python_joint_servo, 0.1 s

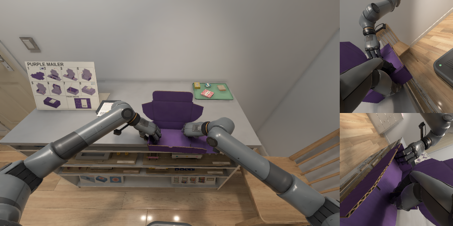R joints 19 44 -40 114 52 -46 -44, 542 -75 871, 45 5 -89, 10 99 10, 0, tips 16 37 124, 24 50 125, 6 52 123, -13 51 121. L joints 28 50 -37 108 84 -71 -49, 492 129 877, 0 0 -100, 2 100 0, 19, tips 17 -41 122, 26 -76 124, 6 -77 124, -15 -75 121. Torso joints 693. Base. Camera 125 5 1450, 71 4 -71, 5 -100 0
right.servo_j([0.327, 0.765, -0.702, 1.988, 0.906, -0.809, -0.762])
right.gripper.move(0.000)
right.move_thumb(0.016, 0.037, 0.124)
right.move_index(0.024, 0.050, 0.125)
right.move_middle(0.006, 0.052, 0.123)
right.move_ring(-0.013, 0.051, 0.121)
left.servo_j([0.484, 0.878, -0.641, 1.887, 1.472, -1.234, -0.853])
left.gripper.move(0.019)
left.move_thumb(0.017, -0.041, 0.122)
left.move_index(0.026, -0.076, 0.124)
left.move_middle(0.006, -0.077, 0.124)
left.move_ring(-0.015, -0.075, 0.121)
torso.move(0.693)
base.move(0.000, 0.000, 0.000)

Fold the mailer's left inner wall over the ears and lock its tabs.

right.servo_j([0.332, 0.750, -0.724, 1.938, 0.914, -0.798, -0.786])
right.move_thumb(0.020, 0.064, 0.112)
right.move_index(0.023, 0.034, 0.117)
right.move_middle(0.006, 0.049, 0.121)
right.move_ring(-0.013, 0.048, 0.119)
left.servo_j([0.504, 0.865, -0.647, 1.872, 1.473, -1.243, -0.845])
left.gripper.move(0.003)
left.move_thumb(0.020, -0.063, 0.112)
left.move_index(0.025, -0.064, 0.122)
left.move_middle(0.006, -0.072, 0.123)
left.move_ring(-0.015, -0.071, 0.120)
torso.move(0.692)
